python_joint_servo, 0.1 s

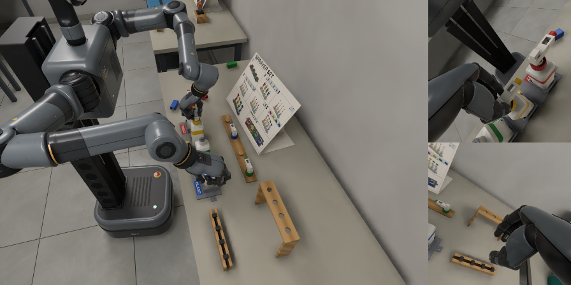R joints 100 129 -100 127 91 -51 20, 470 -470 1084, 0 0 -100, 100 0 0, 28, tips 16 24 123, 26 69 124, 6 69 124, -13 40 66. L joints 94 28 -81 97 119 -87 -105, 433 -73 962, 24 -4 -97, 96 -15 24, 13, tips 21 -31 124, 25 -63 126, 6 -58 124, -14 -43 56. Torso joints 646. Base. Camera 450 -871 1720, 5 64 -76, 100 -8 0
right.servo_j([1.739, 2.250, -1.742, 2.214, 1.595, -0.898, 0.346])
right.gripper.move(0.028)
right.move_thumb(0.016, 0.024, 0.123)
right.move_index(0.026, 0.069, 0.124)
right.move_middle(0.006, 0.069, 0.124)
right.move_ring(-0.013, 0.040, 0.066)
left.servo_j([1.640, 0.487, -1.408, 1.686, 2.074, -1.526, -1.824])
left.gripper.move(0.013)
left.move_thumb(0.021, -0.031, 0.124)
left.move_index(0.025, -0.063, 0.126)
left.move_middle(0.006, -0.058, 0.124)
left.move_ring(-0.014, -0.043, 0.056)
torso.move(0.646)
base.move(0.000, 0.000, 0.000)

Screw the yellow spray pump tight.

right.servo_j([1.739, 2.248, -1.741, 2.213, 1.595, -0.899, 0.347])
right.move_thumb(0.016, 0.025, 0.123)
right.move_index(0.025, 0.069, 0.124)
left.servo_j([1.642, 0.487, -1.411, 1.689, 2.067, -1.527, -1.827])
left.gripper.move(0.000)
left.move_thumb(0.020, -0.039, 0.122)
left.move_index(0.025, -0.058, 0.124)
left.move_middle(0.006, -0.056, 0.123)
left.move_ring(-0.013, -0.043, 0.056)
